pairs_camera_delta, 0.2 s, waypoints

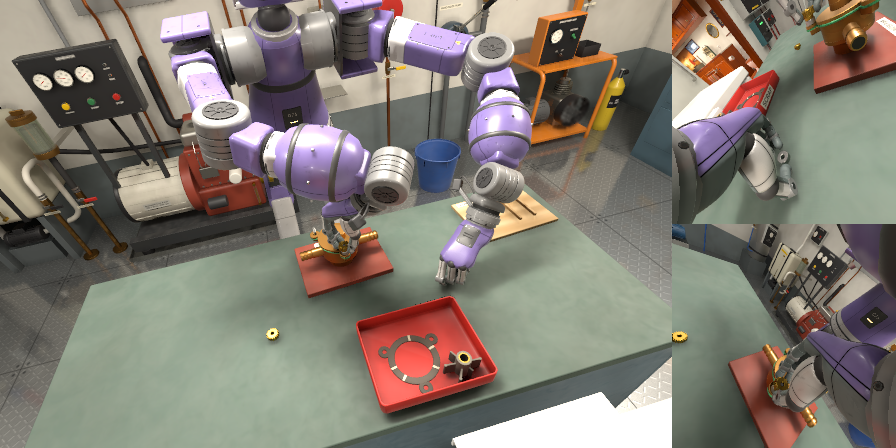R 16 41 701, 11 74 66, -74 -38 55, 17, tips 15 29 124, 23 61 125, 7 61 125, -10 43 56. L 255 115 752, 11 74 66, 69 -54 49, 15, tips 17 -25 107, 17 -68 108, 7 -43 75, -10 -40 66. Base. Camera 607, -12 -74 -66

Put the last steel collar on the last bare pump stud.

R: position x=-1 y=-1 z=-1 rotation rx=+3.2 ry=+20.8 rz=+18.2 grip=-15 thumb thumb_x=+2 thumb_y=+21 thumb_z=-6 index index_x=-1 index_y=-8 index_z=-3 middle middle_x=-1 middle_y=-9 middle_z=-4 ring ring_x=+0 ring_y=+0 ring_z=+0 | L: position x=+0 y=+0 z=+2 rotation rx=+0.1 ry=+0.1 rz=-0.1 grip=+2 thumb thumb_x=+0 thumb_y=+1 thumb_z=+0 index index_x=-1 index_y=-2 index_z=+2 middle middle_x=+0 middle_y=+0 middle_z=+0 ring ring_x=+0 ring_y=+0 ring_z=+0 | base forward=+0 left=+0 turn_left=+0.0
